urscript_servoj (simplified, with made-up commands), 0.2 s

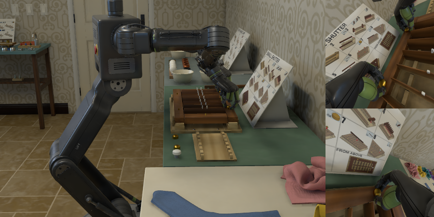R joints 93 23 -116 105 -122 92 -43, 481 -139 68, 2 -1 -100, 65 -76 2, 17, tips 13 30 124, 24 62 125, 6 61 125, -10 41 57, -22 42 51. L joints 72 40 -85 89 77 -45 -1, 548 111 69, 1 -1 -100, -65 76 -1, 16, tips 15 -31 124, 24 -64 126, 6 -60 125, -10 -41 57, -22 -41 52. Torso joints 434. Base. Camera -208 -1700 588, 23 93 -30, 97 -25 -2
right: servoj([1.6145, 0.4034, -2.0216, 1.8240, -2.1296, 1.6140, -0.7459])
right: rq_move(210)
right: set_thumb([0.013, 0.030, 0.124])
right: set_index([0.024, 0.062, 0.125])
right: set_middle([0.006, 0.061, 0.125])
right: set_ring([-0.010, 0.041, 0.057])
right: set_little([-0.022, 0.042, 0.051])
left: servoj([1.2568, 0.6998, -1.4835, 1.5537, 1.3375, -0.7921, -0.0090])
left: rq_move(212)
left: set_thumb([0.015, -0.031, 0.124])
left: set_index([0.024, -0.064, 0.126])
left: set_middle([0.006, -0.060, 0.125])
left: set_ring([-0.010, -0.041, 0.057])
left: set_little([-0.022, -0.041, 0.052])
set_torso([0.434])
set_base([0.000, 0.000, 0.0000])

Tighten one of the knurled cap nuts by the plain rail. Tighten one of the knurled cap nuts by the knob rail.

right: servoj([1.5705, 0.3365, -1.9561, 1.6757, -1.9892, 1.7445, -0.5740])
right: rq_move(250)
right: set_thumb([0.018, 0.048, 0.118])
right: set_index([0.023, 0.057, 0.123])
right: set_middle([0.006, 0.056, 0.122])
right: set_ring([-0.010, 0.043, 0.056])
left: servoj([1.2416, 0.6484, -1.4243, 1.3904, 1.6676, -0.8892, -0.5763])
left: rq_move(252)
left: set_thumb([0.017, -0.047, 0.119])
left: set_index([0.022, -0.054, 0.123])
left: set_middle([0.006, -0.055, 0.123])
left: set_ring([-0.010, -0.042, 0.056])
left: set_little([-0.022, -0.042, 0.051])
set_base([0.000, 0.000, 0.0004])
